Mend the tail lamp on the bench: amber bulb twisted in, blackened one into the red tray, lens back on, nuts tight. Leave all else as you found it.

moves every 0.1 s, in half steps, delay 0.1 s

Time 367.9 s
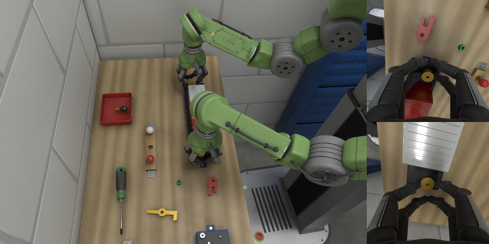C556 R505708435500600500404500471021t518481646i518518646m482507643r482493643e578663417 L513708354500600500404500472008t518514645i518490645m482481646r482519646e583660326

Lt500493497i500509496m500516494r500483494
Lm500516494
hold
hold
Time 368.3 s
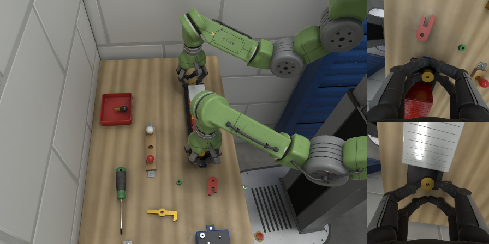C556 R505708435500600500404500471021t518481646i518518646m482507643r482493643e578663417 L513708354500600500404500472000t518509643i518495642m482482646r482519646e583660326

Lt500504502i500495502m500508498r500492498
Lt500506503i500492503m500505499r500495499
hold
Lt500499500i500501500m500511496r500488496
Lt500493497i500509497m500516494r500483494
Li500509496
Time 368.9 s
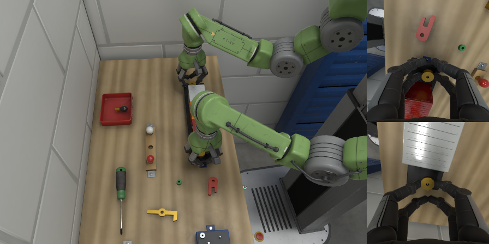C556 R505708435500600500404500471021t518481646i518518646m482507643r482493643e578663417 L513708354500600500404500472009t518514646i518489644m482481647r482519647e583660326

R504498498500508500500t500517494i500476490m500489495r500511495 L502500498500506500500t500490495i500514492m500524489r500475489
R506498498500518500500t500522491i500469485m500482490r500517490 L500500498500518500500t500488493i500517489m500531484r500469484
R506498498500526500500r500518490 L498500498500526500500t500494497i500509496m500523490r500477490
R506498498500530500500t500523490i500467484m500481490r500519490 L498498498500530500500t500502501i500499501m500513496r500487495
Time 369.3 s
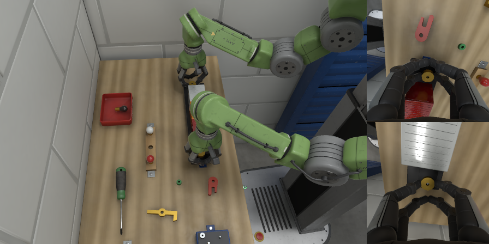C556 R505708435500600500403500477020t518482646i518518646m482505642r482494642e578663417 L512708354500600499403500477000t518507643i518496641m482482646r482518646e583660326

R506500498502524500500t500512496i500482494m500490496r500510496 L498498498500524500500t500504501i500496502m500511496r500488496
Rt501500500i500500501m500500501r500500501 Lt500508502i500491503m500505498r500494498
R502498498500504500500t500499500i500501500m500501500r500499500 L502498498502504500500t500511503i500485504m500499500r500501500
R502498498t500498500i500501500m500502500r500498500 L502496498t500511503i500484504m500497500r500503500
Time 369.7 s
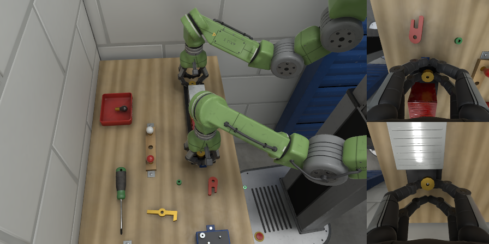C556 R506708435500600500400500492021t518482646i518519647m482506643r482494643e579664417 L512708354500600499400500492003t518511644i518493643m482481646r482519646e582659326

R514496499t500498499i500502499m500502499r500498499 L492496497m500497500r500503500
R532496500m500502499r500498499 L474496496i500495501m500497500r500502500
R535498509t500499500i500501499 L471498490t500501500m500499500r500501500
R523500522t500501500i500494498m500501500 L482498477
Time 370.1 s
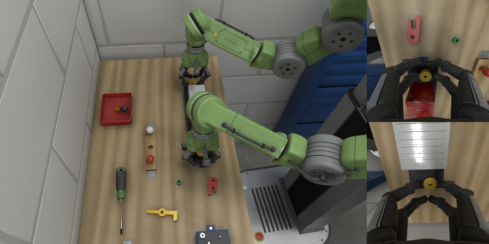C556 R508708435500600500400500493033t518479646i518528648m482508643r482492642e581664417 L510708354501600500400501493028t518522647i518478647m482473647r482522646e581659327

R500502526i500486497 L504498470m500512499
R474500522i500482496 L528500472m500516498
R459498509i500483496 L545500487m500515497
R454498493i500492499m500502501r500498501 L550500506m500506498
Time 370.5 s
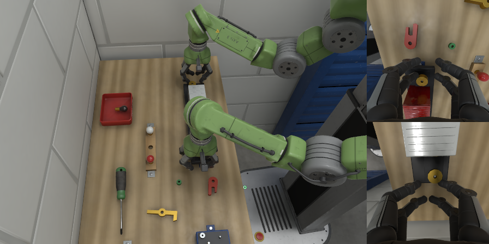C556 R508708439500600500400500493029t518480646i518525646m482509642r482491642e580664418 L510708349500600500400500493028t518522647i518478647m482475647r482522646e582659325

R466498469t500499501i500500502m500509503r500492503 L538498527m500499500
R486498449i500504502m500510503r500490503 L519498547
R510498443 L496500556m500497501r500493499
R532500452t502513497r500495501 L475502542500502498500r500484497
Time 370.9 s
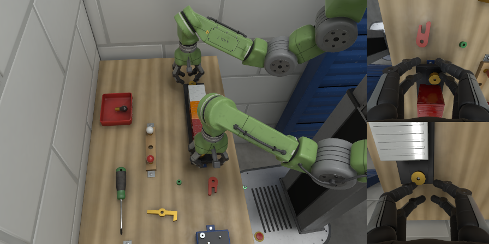C556 R502708436501600501400501493036t515467649i518519646m482515645r482485644e574663418 L516707353499600500400499492028t518522647i518478647m482480646r482536649e587660325

R542498479t502514497r500498501 L459502513r500484497
R548498501t501506498i500501500 L453498491r500495499
R538498527t501500500m500502501r500498501 L466498469r500500501
R520498550t500497501m500502501 L487498451r500503501
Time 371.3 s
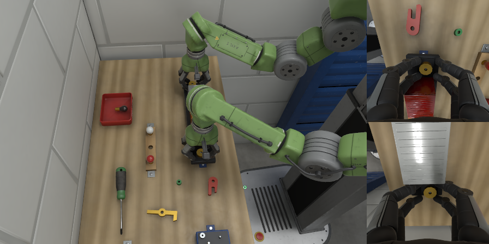C556 R509708430500600500400500493024t518481646i518521646m482519646r482480646e582664416 L509708358501600499400501493028t518522647i518478647m482479646r482519646e579658329

R496500558 L510500443
R475502544i500485498 L529500454m500514498
R459500515i500484497 L543498483m500515497
R454498493i500493499 L550500506m500506499
